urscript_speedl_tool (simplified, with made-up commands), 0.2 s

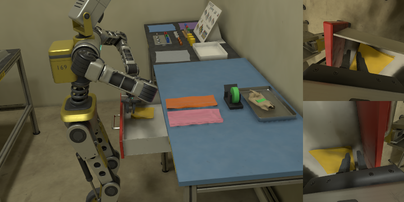R -170 903 1725, -13 97 18, -99 -12 -7, 21. L -177 903 1812, -12 99 -11, 99 12 7, 19. Base. Camera 1713, -3 44 90, 100 6 0

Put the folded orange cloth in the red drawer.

right: speedl(in_tool([-0.002, -0.006, -0.063, 0.05, 0.03, -0.05]), a=5)
right: rq_move(200)
left: speedl(in_tool([-0.013, 0.008, -0.059, -0.08, 0.01, 0.01]), a=5)
left: rq_move(200)
set_base([0.000, 0.000, 0.00])
